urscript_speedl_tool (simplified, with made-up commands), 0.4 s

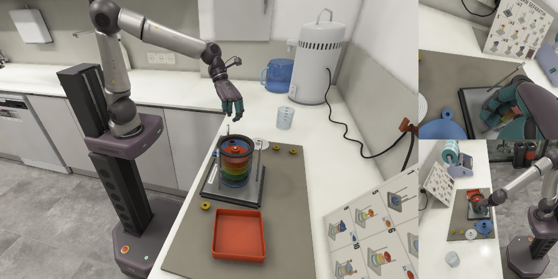R 72 384 699, 2 100 -3, 51 -3 -86, 28, tips 15 25 124, 24 68 125, 6 68 125, -10 41 61, -22 39 56. Base. Camera 567, -3 57 82, 100 5 0

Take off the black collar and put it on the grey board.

speedl(in_tool([-0.122, 0.105, -0.144, 0.00, 0.01, -0.36]), a=5)
rq_move(182)
set_thumb([0.000, 0.000, 0.000])
set_index([0.000, 0.000, 0.000])
set_middle([0.003, 0.002, 0.000])
set_ring([0.000, -0.002, 0.006])
set_little([-0.001, -0.001, 0.007])
set_base([0.000, 0.000, 0.000])
